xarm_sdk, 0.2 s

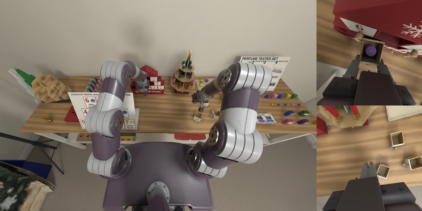R 459 -271 152, 35 1 -94, 0 -100 -1, 3. L 590 116 142, 36 4 -93, 11 -99 0, 52. Base. Head 0 57. Camera 13 -1 788, 54 0 -84, 0 -100 0
right.set_servo_cartesian([458.7, -270.5, 152.5, -179.4, -20.3, 0.1])
right.set_gripper_position(31)
left.set_servo_cartesian([589.6, 115.7, 141.8, 179.8, -21.3, 6.5])
left.set_gripper_position(467)
base.move(0.0, 0.0, 0.0)
head.move(-0.1, 57.0)

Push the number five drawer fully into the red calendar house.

right.set_servo_cartesian([458.8, -270.2, 152.6, -179.5, -20.3, 0.1])
right.set_gripper_position(61)
left.set_servo_cartesian([594.6, 118.5, 143.8, 179.5, -18.1, 2.9])
left.set_gripper_position(376)
